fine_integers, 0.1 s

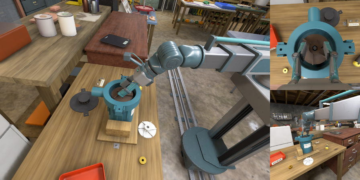R 804 161 228, 64 -1 -77, -2 -100 0, 45. Base. Camera 777 561 607, -4 -73 -69, -99 -5 11
80423,16144,22755,29474,-239,10687,4529,0,0,0

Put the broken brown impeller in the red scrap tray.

80421,16150,22772,29481,-239,10680,525,0,0,0
